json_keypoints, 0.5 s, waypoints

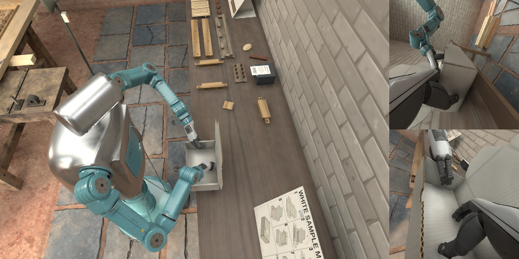R 445 -48 858, 2 1 -100, 70 72 2, 67, tips 16 6 124, 21 87 125, 5 87 125. L 442 121 871, 57 -14 -81, -6 98 -21, 5, tips 15 -52 120, 21 -70 124, 4 -74 124. Base. Camera 443 -566 2058, -2 55 -83, 100 -5 -6
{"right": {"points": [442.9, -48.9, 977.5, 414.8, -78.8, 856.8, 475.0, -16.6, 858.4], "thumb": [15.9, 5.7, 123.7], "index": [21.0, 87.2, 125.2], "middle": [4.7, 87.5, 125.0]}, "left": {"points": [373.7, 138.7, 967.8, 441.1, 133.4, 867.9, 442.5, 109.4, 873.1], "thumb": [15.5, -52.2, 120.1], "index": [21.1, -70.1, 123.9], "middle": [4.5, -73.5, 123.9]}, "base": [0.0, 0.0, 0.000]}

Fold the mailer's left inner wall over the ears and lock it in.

{"right": {"points": [442.0, -51.5, 966.6, 414.2, -81.4, 846.1, 473.0, -21.0, 847.1], "thumb": [14.9, 7.4, 124.0], "index": [20.9, 86.8, 125.3], "middle": [4.1, 87.2, 125.6]}, "left": {"points": [373.5, 121.1, 961.1, 441.1, 129.6, 861.8, 442.0, 109.6, 862.8], "thumb": [18.5, -71.4, 110.0], "index": [20.1, -57.2, 120.9], "middle": [4.5, -64.5, 121.9]}}
